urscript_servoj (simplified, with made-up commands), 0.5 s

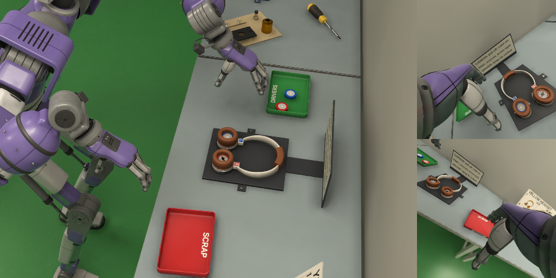R joints 4 64 56 140 75 -92 27, 358 -363 192, 0 0 -100, 100 0 0, 96, tips 15 -12 123, 21 106 124, 4 106 125, -13 107 122. L joints 120 24 -81 100 55 -89 74, 572 6 184, 0 0 -100, -100 0 0, 96, tips 15 12 123, 21 -106 124, 4 -106 125, -13 -107 122. Torso joints 370. Base. Camera 696 -1212 1274, -11 68 -73, 98 20 3
right: servoj([0.0735, 1.1204, 0.9732, 2.4410, 1.3108, -1.6091, 0.4733])
right: rq_move(0)
right: set_thumb([0.015, -0.012, 0.123])
right: set_index([0.021, 0.106, 0.124])
right: set_middle([0.004, 0.106, 0.125])
right: set_ring([-0.013, 0.107, 0.122])
left: servoj([2.0941, 0.4139, -1.4059, 1.7527, 0.9628, -1.5609, 1.2916])
left: rq_move(0)
left: set_thumb([0.015, 0.012, 0.123])
left: set_index([0.021, -0.106, 0.124])
left: set_middle([0.004, -0.106, 0.125])
left: set_ring([-0.013, -0.107, 0.122])
set_torso([0.370])
set_base([0.000, 0.000, 0.0000])

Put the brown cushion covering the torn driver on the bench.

right: servoj([0.0735, 1.1188, 0.9748, 2.4413, 1.3116, -1.6100, 0.4720])
left: servoj([2.0947, 0.4136, -1.4059, 1.7536, 0.9630, -1.5621, 1.2924])
set_base([0.068, -0.073, 0.0162])
